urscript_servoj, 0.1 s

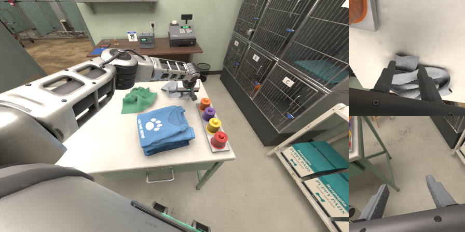R joints 31 136 -91 133 38 22 -144, 232 -430 985, 68 24 -69, 33 -94 0, 67. L joints 85 12 -111 50 75 -58 70, 656 150 889, 41 16 -90, -36 93 0, 40. Torso joints 454. Base. Head 20 49. Camera 113 27 1324, 62 23 -75, 34 -94 0
servoj([0.5481, 2.3704, -1.5934, 2.3171, 0.6714, 0.3779, -2.5192]) # right
rq_move(99) # right
servoj([1.4756, 0.2100, -1.9311, 0.8732, 1.3005, -1.0196, 1.2162]) # left
rq_move(163) # left
set_torso([0.454])
set_base([0.000, 0.000, 0.0000])
set_head([0.3495, 0.8506])

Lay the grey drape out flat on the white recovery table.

servoj([1.4335, 0.1687, -1.9259, 0.7675, 1.2930, -0.9845, 1.1813]) # left
set_base([0.000, 0.000, 0.0001])
